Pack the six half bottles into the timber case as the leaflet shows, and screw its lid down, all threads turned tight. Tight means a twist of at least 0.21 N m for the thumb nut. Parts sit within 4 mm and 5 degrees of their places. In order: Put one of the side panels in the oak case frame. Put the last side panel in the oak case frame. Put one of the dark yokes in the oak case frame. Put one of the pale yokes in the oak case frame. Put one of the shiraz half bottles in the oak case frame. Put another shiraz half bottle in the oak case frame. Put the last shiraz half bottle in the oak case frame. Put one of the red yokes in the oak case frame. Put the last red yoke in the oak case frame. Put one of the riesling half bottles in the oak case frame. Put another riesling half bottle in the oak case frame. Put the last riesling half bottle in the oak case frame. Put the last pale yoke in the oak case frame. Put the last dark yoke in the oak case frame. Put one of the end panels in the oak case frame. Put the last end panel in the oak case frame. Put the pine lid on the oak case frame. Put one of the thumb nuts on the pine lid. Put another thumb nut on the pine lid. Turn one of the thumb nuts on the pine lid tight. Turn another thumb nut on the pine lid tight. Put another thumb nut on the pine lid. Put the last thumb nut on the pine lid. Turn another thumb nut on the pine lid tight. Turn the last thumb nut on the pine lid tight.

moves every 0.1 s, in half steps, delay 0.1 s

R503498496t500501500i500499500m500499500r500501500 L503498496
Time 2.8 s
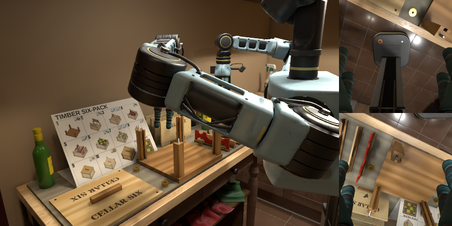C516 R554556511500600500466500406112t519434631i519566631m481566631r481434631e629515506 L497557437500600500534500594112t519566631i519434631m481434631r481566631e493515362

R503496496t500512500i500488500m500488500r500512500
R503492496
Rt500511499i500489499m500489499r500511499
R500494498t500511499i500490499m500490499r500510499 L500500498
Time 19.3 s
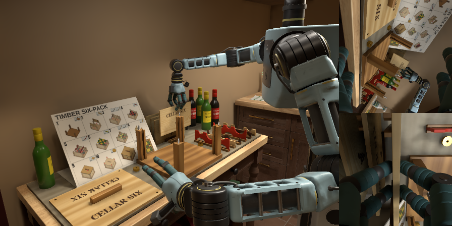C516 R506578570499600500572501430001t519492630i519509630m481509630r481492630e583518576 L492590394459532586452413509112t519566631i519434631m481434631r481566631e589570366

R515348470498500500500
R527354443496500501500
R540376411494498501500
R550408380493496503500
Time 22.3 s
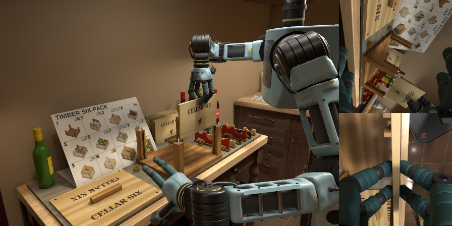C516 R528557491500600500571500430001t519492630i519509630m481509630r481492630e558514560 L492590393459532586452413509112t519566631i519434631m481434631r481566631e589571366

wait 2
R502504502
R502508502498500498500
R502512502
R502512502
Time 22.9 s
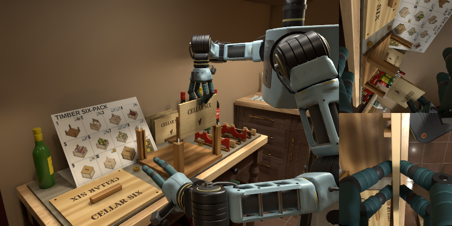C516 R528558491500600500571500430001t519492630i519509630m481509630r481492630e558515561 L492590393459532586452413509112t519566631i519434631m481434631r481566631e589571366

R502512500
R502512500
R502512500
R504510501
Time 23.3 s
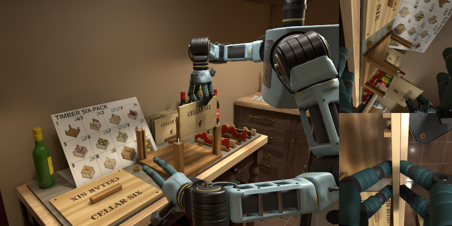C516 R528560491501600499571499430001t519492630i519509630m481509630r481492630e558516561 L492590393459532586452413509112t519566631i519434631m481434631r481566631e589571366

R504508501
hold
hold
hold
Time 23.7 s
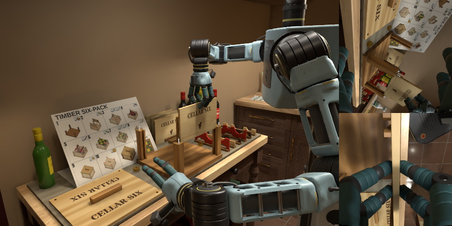C516 R528561491501600500571499430001t519492630i519509630m481509630r481492630e558516561 L492590393459532586452413509112t519566631i519434631m481434631r481566631e589571366

R502520500
R502542500
R502568502
R504586503
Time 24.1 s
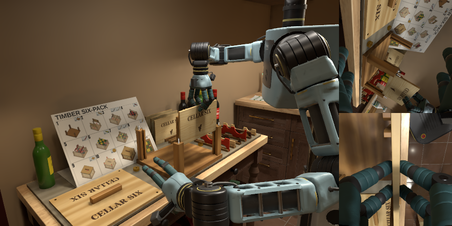C516 R528565491501600499571499430001t519492630i519509630m481509630r481492630e558517561 L492590393459532586452413509112t519566631i519434631m481434631r481566631e589571366

R504598503
R504602501
R504602501
R504596501
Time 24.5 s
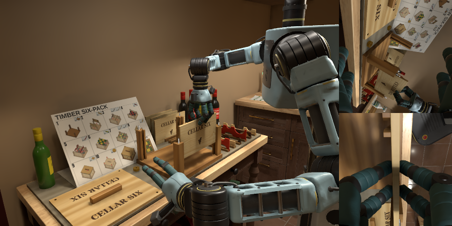C516 R528582491501600500571499430001t519492630i519509630m481509630r481492630e560525561 L492590393459532586452413509112t519566631i519434631m481434631r481566631e589571366

R504582501
R504562501e505520497
R504538501
hold
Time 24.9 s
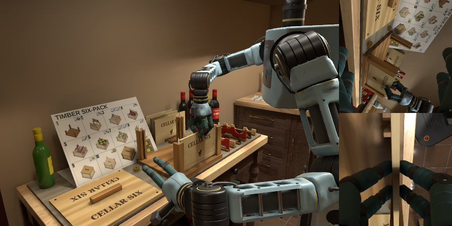C516 R528593491501600500571499430001t519492630i519509630m481509630r481492630e561530560 L492590393459532586452413509112t519566631i519434631m481434631r481566631e589570366

hold
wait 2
Rt500512494i500480489m500480489r500519489
Rt500499500i500499500m500499500r500499500
R502500500t500498500i500502500m500502500r500498500
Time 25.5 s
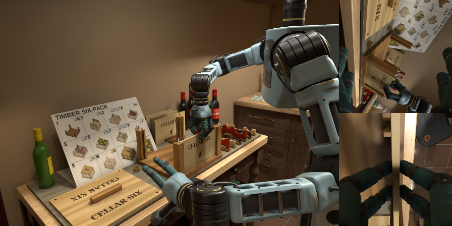C516 R528594491501600500571499430001t519492630i519509630m481509630r481492630e561530560 L492590393459532586452413509112t519566631i519434631m481434631r481566631e589570366

R502496500t500496500i500504500m500504500r500497500
R502478502t500494500i500507500m500507500r500494500
R501456504t500493500i500507500m500507500r500493500
R495436521i500504500m500504500
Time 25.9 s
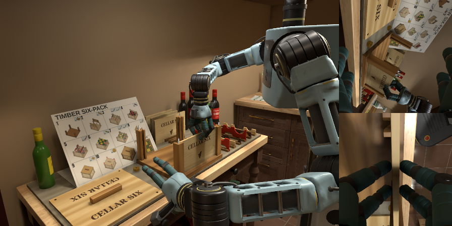C516 R528593491501600500571499430011t519487630i519514631m481513631r481487630e561530560 L492590393459532586452413509112t519566631i519434631m481434631r481566631e589570366

R485428544t500498500
R470438582t500500501
R456452617t500500501
R447466642
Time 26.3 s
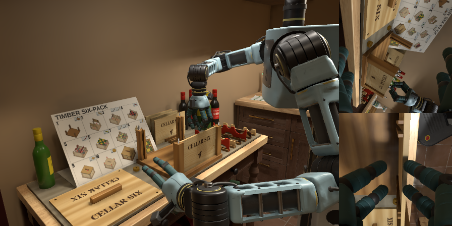C516 R526583496501600499571499430019t519482630i519518631m481517631r481482631e563525563 L492590393459532586452413509112t519566631i519434631m481434631r481566631e589570366

R442472655
R442480659
R442484659502500502500
R444488659
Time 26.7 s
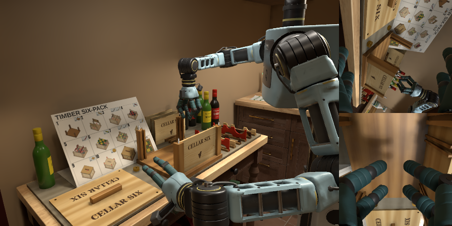C516 R517579519501600499571498430019t519482631i519518631m481517631r481482631e573521571 L492590394459532586452413509112t519566631i519434631m481434631r481566631e589570366

R444492661e524484514
R444496661e515486508
R446502662e502488502
R448508658
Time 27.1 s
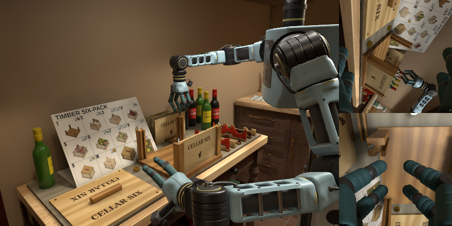C516 R507577546501600499572499430019t519482631i519518631m481517631r481482631e578518574 L492590394459532586452413509112t519566631i519434631m481434631r481566631e589571366

R451514652
R458526631504500503500
R468538606
R480548568
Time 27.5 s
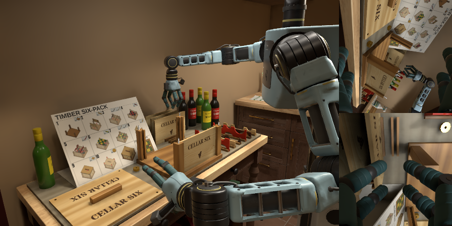C516 R499579567501600498571498430019t519482631i519518631m481517631r481482631e575518572 L492590394459532586452413509112t519566631i519434631m481434631r481566631e589571366

R490552537
R496540514
hold
hold
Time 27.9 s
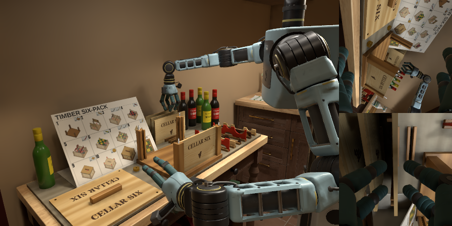C516 R497587576500600500572500430019t519482631i519518631m481517631r481482631e572521570 L492590394459532586452413509112t519566631i519434631m481434631r481566631e589571366

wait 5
R502498498
hold
hold
R503522496
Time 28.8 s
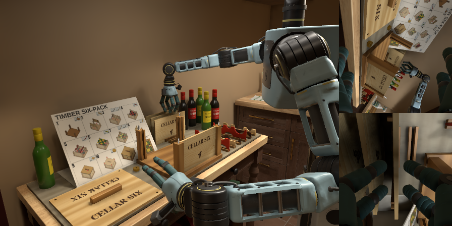C516 R497588576500600500572500430019t519482631i519518631m481517631r481482631e572521570 L492590394459532586452413509112t519566631i519434631m481434631r481566631e589571366

R503544496
R503560496
R502560498
R502544498
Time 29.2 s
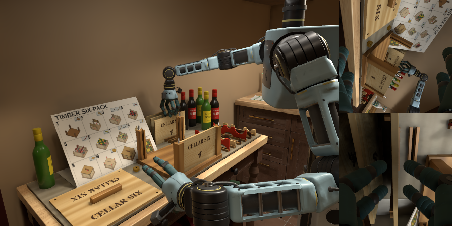C516 R497594575500600500571500430019t519482631i519518631m481517631r481482631e572523570 L492590394459532586452413509112t519566631i519434631m481434631r481566631e589571366

hold
hold
hold
hold
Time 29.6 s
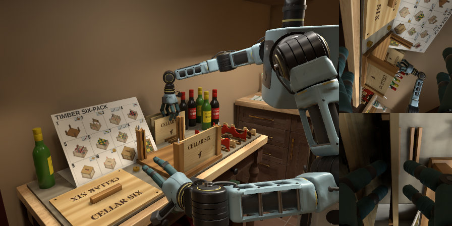C516 R497599575500600500572500430019t519482631i519518631m481517631r481482631e571525569 L492590394459532586452413509112t519566631i519434631m481434631r481566631e589571366

hold
Rt500505500i500496501m500496501r500504501
hold
Rt500505500i500496500m500496500r500504500
Rt500505500i500494500m500494500r500506500
Rt500505500i500494500m500494500r500506500
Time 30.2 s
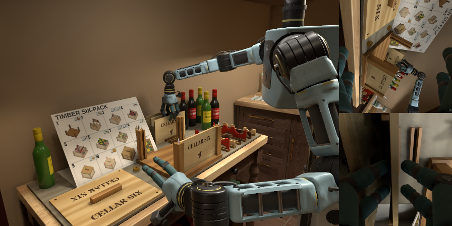C516 R497599575500600500572500430011t519487631i519514631m481514631r481485631e571525569 L492590394459532586452413509112t519566631i519434631m481434631r481566631e589571366

Rt500505500i500495500m500495500r500505500
Rt500500499i500499500m500500499r500506500
Rt500510495i500484493m500485493r500515493
Rt500520489i500470482m500471482r500528483
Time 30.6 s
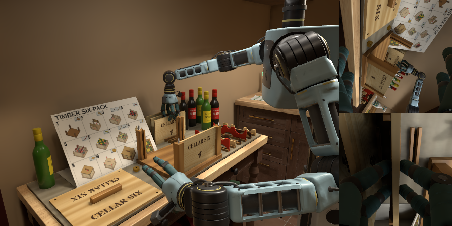C516 R497598575500600500572500430005t519490632i519511632m481511632r481489632e571525569 L492590394459532586452413509112t519566631i519434631m481434631r481566631e589571366

Rt500526484i500461471m500461472r500536472
R502484498
R502460498t500524485i500463472m500463473r500535474
R502426498
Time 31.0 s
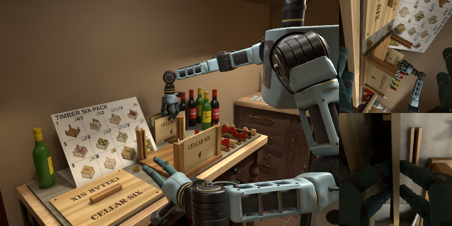C516 R497598575500600500571500430001t519492630i519509631m481509631r481492631e571525569 L492590394459532586452413509112t519566631i519434631m481434631r481566631e589571366

R502394498e508456513
R502368498500502500500
R504356499498506500500
R504356488496522497500
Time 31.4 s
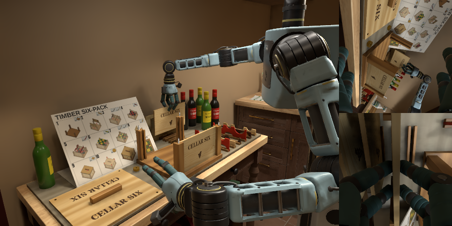C516 R497582575499600500571501430001t519492630i519509631m481509631r481492631e573520571 L492590394459532586452413509112t519566631i519434631m481434631r481566631e589571366

R508362471491550495500
R509376455487576490500
R509392443485592490500
R504410436486598488500e483474493
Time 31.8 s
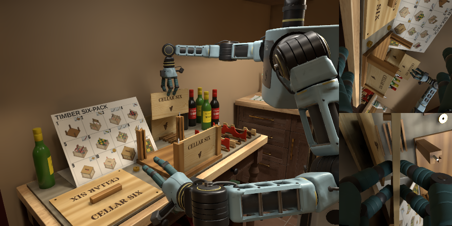C516 R497562571501600496551496414001t519492630i519509631m481509631r481492631e573513572 L492590394459532586452413509112t519566631i519434631m481434631r481566631e589571366

R502428436486602488500e483478491
R498442435488604486500e483482489
R495454437490604486500e481486489
R491464438492602487500e481488489
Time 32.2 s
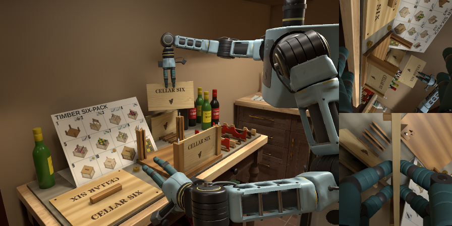C516 R497550560503599487492487401001t519492630i519509631m481509631r481492631e571509570 L492590394459532586452413509112t519566631i519434631m481434631r481566631e589570366

R491472440492602487500e487492492
R489478440494604487500e483494489
R487484441496604487500t500523486i500463471r500535473e483494489 Le498500500
R486488443498604486500
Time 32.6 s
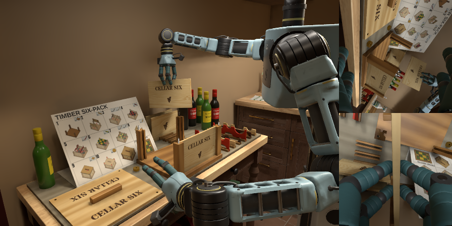C516 R495547552502599483446487417001t519492630i519509631m481509631r481492631e569508570 L492590394459532586452413509112t519566631i519434631m481434631r481566631e589570366

R484490445500602486500
R484494447502600486500
R485498449504596488500
R487498454506590489500
